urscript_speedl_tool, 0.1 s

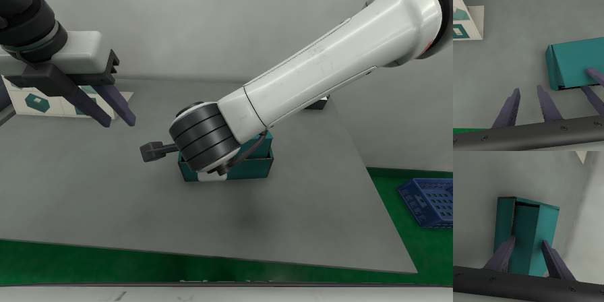R -31 342 292, -3 78 63, -4 -63 78, 63. L -225 244 278, -1 96 27, 100 0 6, 40. Base. Head 0 52. Camera 484, 0 78 62, 100 0 0

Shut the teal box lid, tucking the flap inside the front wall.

speedl(in_tool([0.004, -0.046, -0.006, 0.65, -0.02, 0.00]), a=5) # right
rq_move(109) # right
speedl(in_tool([0.000, 0.000, 0.000, 0.00, 0.00, 0.00]), a=5) # left
rq_move(175) # left
set_base([0.000, 0.000, 0.00])
set_head([0.00, 0.00])
